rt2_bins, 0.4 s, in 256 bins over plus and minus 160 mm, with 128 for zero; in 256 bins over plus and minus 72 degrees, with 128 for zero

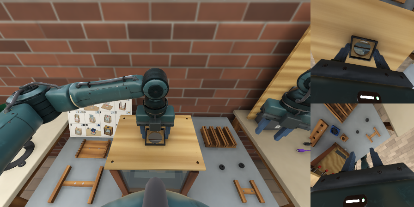R 375 -389 359, 0 0 -100, -48 -88 0, 44. L 378 0 345, 0 0 -100, -2 -100 0, 69. Base. Head 0 40. Camera 115 0 711, 77 0 -64, 0 -100 0

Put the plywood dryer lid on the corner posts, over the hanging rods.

0 128 128 128 128 128 128 153 128 130 122 128 128 127 118 128 128 128 128 128
